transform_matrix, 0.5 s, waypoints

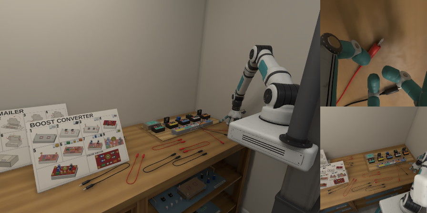R 470 -406 40, 1 -2 -100, -38 93 -2, 24, tips 0 -20 133, 113 -37 129, 12 16 133, -12 16 133, -111 -36 131. Base. Camera -198 864 570, 76 -59 -28, -60 -80 4
matrix: -0.926 -0.378 0.006 0.470 -0.378 0.925 -0.018 -0.406 0.002 -0.019 -1.000 0.040; gripper: 0.024; thumb: 0.000 -0.020 0.133; index: 0.113 -0.037 0.129; middle: 0.012 0.016 0.133; ring: -0.012 0.016 0.133; little: -0.111 -0.036 0.131
base: 0.000 0.000 0.000

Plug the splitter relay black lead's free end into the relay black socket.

matrix: -0.930 -0.367 0.005 0.466 -0.367 0.930 -0.015 -0.385 0.001 -0.016 -1.000 0.044; gripper: 0.021; thumb: 0.000 -0.018 0.132; index: 0.113 -0.036 0.129; middle: 0.011 0.014 0.132; ring: -0.011 0.015 0.132; little: -0.113 -0.037 0.129
base: 0.000 0.001 0.000
